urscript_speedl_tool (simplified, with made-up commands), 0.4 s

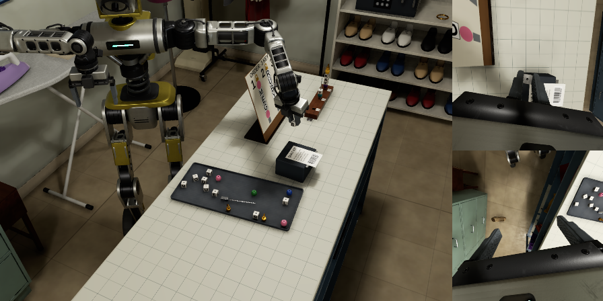R -451 781 1200, 0 100 0, 100 0 6, 110. L 214 946 1287, 21 94 26, 78 0 -63, 17. Base. Camera 1113, -2 64 77, 100 4 0

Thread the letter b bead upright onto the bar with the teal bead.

right: speedl(in_tool([0.000, 0.000, 0.000, 0.00, 0.00, 0.00]), a=5)
right: rq_move(0)
left: speedl(in_tool([0.223, -0.054, 0.072, 0.05, 0.05, -0.13]), a=5)
left: rq_move(229)
set_base([0.000, 0.000, 0.000])
